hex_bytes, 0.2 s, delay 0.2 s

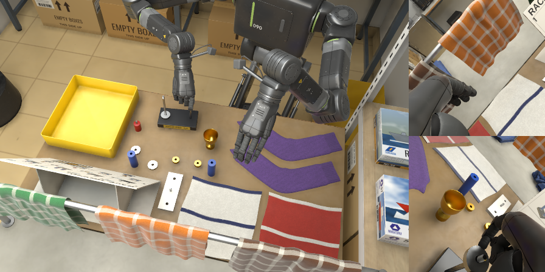R -44 1051 814, 0 100 0, 9 0 -100, 20, tips 18 23 107, 17 70 108, 7 45 65, -10 42 58, -22 41 52. L 126 832 521, 0 100 0, 50 0 87, 96, tips 15 12 123, 21 -106 124, 4 -106 125, -13 -107 122, -28 -104 102. Base. Camera 1173, 1 84 54, 100 -1 0

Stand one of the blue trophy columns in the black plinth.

800800800800800800AE17E77D78007F48487FF8007F284D8047EE83A8077E7826800800800800800800000800800800800800800800800800800800800800800800800800800
